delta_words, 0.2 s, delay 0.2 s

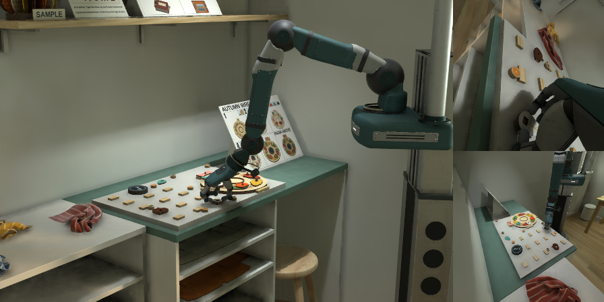R -32 653 1954, -5 97 24, -98 0 -22, 16, tips 17 24 106, 17 67 107, 7 43 73. Base. Camera 676, 0 24 97, 100 0 0

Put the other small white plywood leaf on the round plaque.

R up 6 tipaway 0 close 15t500504499i500496499m500500496 B500500500
